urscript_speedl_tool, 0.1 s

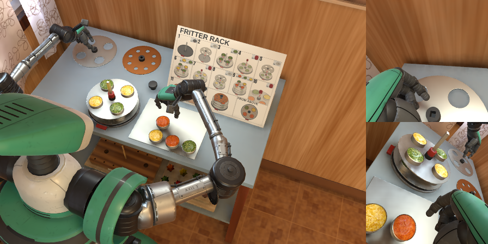R -69 1122 819, 1 100 0, -81 1 58, 42, tips 15 7 125, 15 85 126, 6 44 74, -10 40 66, -21 39 59. L -420 1161 1223, 40 91 8, 20 0 -98, 22, tips 14 -21 124, 15 -73 125, 6 -43 74, -10 -40 66, -21 -39 60. Base. Camera 1213, -1 83 56, 100 1 0

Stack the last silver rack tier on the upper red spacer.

speedl(in_tool([0.000, 0.000, 0.000, 0.00, 0.00, 0.00]), a=5) # right
rq_move(144) # right
set_thumb([0.000, 0.000, 0.000]) # right
set_index([0.000, 0.000, 0.000]) # right
set_middle([0.000, 0.000, 0.000]) # right
set_ring([0.000, 0.000, 0.000]) # right
set_little([0.000, 0.000, 0.000]) # right
speedl(in_tool([-0.034, -0.022, 0.077, 0.00, 0.00, 0.00]), a=5) # left
rq_move(203) # left
set_thumb([-0.001, -0.032, 0.000]) # left
set_index([0.003, 0.011, 0.000]) # left
set_middle([0.000, 0.000, 0.000]) # left
set_ring([0.000, 0.000, 0.000]) # left
set_little([0.000, 0.000, 0.000]) # left
set_base([0.000, 0.000, 0.00])
